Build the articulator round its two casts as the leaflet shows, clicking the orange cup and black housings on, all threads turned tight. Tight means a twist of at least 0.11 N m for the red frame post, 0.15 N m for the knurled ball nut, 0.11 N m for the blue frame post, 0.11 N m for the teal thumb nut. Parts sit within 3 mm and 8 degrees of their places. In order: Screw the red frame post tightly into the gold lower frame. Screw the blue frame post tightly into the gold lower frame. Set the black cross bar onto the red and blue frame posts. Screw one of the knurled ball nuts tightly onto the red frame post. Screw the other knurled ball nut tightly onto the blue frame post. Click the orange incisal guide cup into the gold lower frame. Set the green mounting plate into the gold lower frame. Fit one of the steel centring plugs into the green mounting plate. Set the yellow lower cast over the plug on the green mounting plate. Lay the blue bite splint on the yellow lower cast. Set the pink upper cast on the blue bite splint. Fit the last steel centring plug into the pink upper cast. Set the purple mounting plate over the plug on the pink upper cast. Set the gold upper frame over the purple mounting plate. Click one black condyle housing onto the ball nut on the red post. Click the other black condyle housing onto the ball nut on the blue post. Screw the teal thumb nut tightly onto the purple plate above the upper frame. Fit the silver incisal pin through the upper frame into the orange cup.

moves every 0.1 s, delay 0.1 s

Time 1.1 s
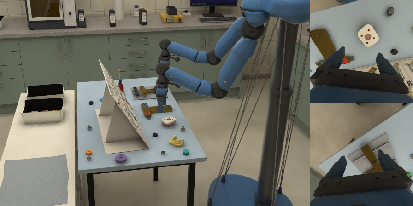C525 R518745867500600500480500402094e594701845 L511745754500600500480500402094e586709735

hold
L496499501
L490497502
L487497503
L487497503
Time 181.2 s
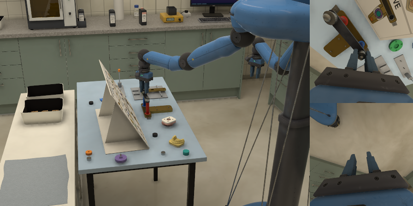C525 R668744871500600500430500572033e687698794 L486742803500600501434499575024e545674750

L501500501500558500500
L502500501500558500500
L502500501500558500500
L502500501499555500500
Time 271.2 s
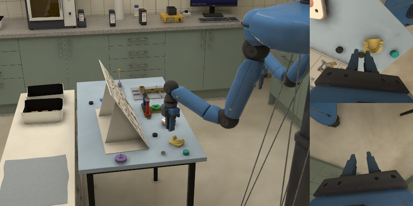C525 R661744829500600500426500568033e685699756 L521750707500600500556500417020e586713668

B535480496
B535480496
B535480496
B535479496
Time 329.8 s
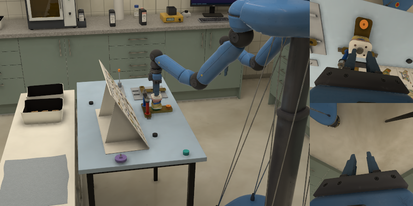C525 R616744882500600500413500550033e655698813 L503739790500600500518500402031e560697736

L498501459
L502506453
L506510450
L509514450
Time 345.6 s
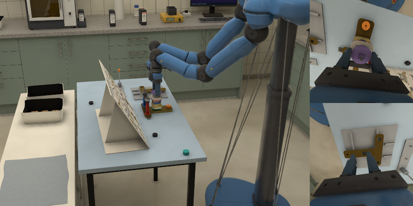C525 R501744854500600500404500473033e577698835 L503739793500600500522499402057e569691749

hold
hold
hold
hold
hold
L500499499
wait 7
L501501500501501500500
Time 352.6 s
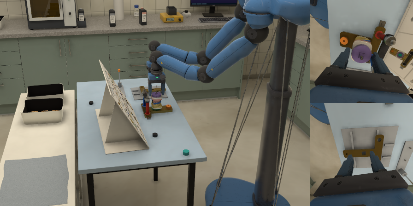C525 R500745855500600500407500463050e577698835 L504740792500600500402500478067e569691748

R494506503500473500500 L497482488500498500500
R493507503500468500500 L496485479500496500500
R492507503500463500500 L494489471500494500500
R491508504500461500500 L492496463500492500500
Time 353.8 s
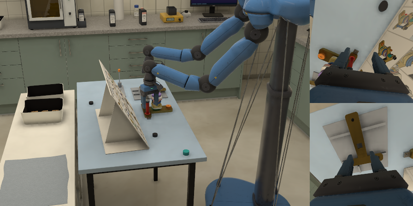C525 R491753859500600500516500401050e569691838 L494743750500600501414501449067e569698728

R500500500500499500500 L497505487499498500500
L499503493500499500500
hold
L500499500
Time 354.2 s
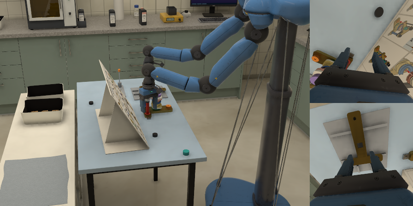C525 R491754859500600500517500402050e568691838 L493744746501600500415501447067e569698727

hold
hold
hold
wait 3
R501506500501499500500
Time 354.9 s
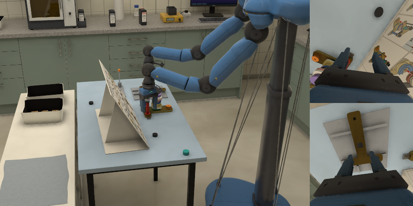C525 R491754859500600500517500402050e568691838 L493744746501600500415501447067e569698727

R501513500
R501517499
R500517500
R500514500
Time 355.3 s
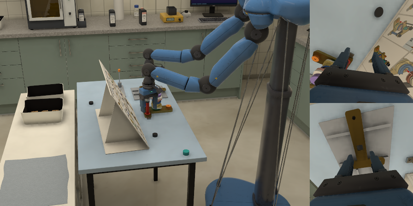C525 R492761859500600500518500402050e568690838 L493744746501600500415500447067e569698727

R500510500
R500505500
hold
hold
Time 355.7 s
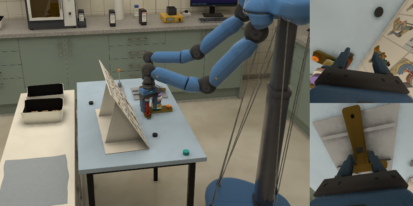C525 R491763859500600501518501402050e567690838 L493744746501600500415500447067e569698727

R500499500500500500460
R500500500500500500460
R500500500500500500460
R500499500500500500460
R500499500500500500490
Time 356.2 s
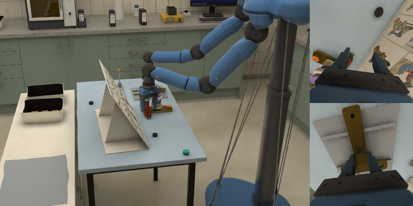C525 R491764859500600500518500402036e567689838 L493744746501600500415501447067e569698727

R500499500500500500490
R501499500500500500490
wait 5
R500492499
R500484496
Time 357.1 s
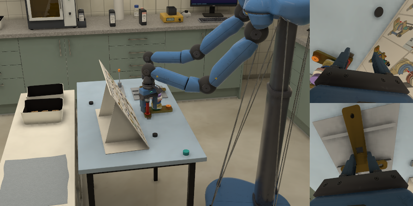C525 R492763859500600500518500402035e567690838 L493744746501600500415501447067e569698727

R501479489
R503476480
R503473472
R504470466
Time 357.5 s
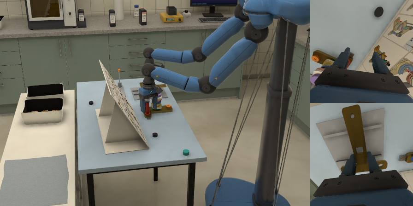C525 R492752850500600501518501402035e571693834 L493744747501600500415501447067e569698727

R504468463
R504468461
R504469460
R504471459
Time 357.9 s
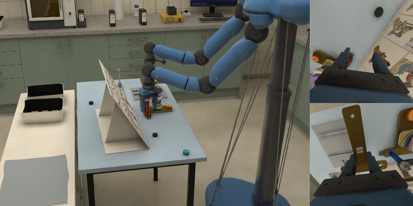C525 R494738833500600501518501402035e572696826 L493744746501600500415501447067e569698727

R505478456
R505487454
R505493452
R505495452
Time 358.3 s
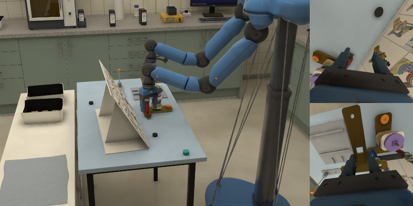C525 R495732816500600501518501402035e572696820 L493744747501600500415501447067e569698727

R505497456
R504497462
R503498469
R502499476
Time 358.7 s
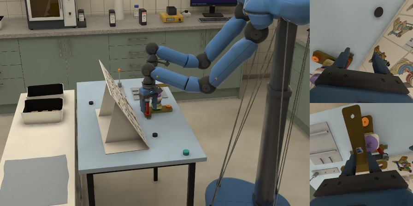C525 R497731796500600501518501402035e572695810 L493744746501600500415501447067e569698727

R502502485
R501505492
R501505498
hold
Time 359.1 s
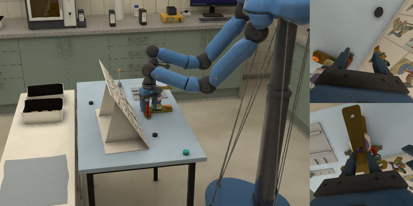C525 R498733791500600501518500402035e573695808 L493744746501600500415501447067e569698727

hold
hold
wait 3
R500499499
R499501499
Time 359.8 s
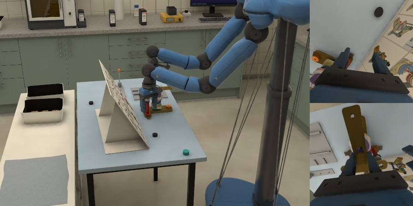C525 R498733791500600500518500402035e573695808 L493744746501600500415501447067e569698727

R499502499
R500503500500501500500
R500504500
R501505500
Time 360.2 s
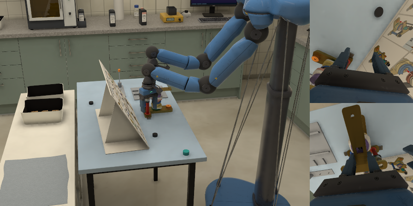C525 R497735791500600500517500402035e573695808 L493744746501600500415501447067e569698727

R501505500
R500505500
R500504500
R501504500
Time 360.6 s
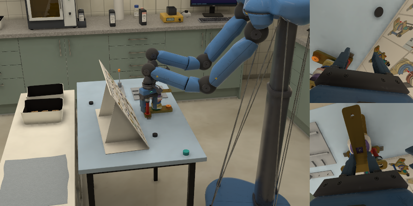C525 R497737791500600500517500402035e573696809 L493744746501600500415501447067e569698727

R501505500
R500505500
R500504500
R501502500
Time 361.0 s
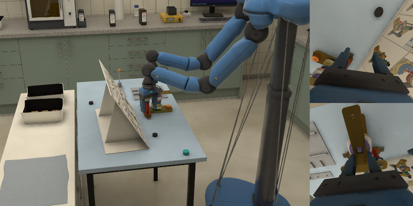C525 R497740791500600500517500402035e574696809 L493744746501600500415501447067e569698727

R501501500
hold
hold
R500499500
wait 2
